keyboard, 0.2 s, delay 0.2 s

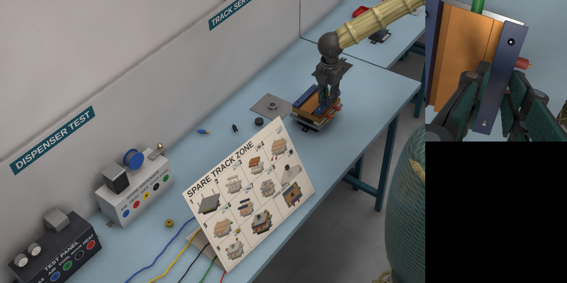R 279 1309 1489, 0 100 0, 76 0 -65, 24. Base. Camera 1440, -8 70 71, 99 11 0

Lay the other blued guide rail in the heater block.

> d1 f5 x24
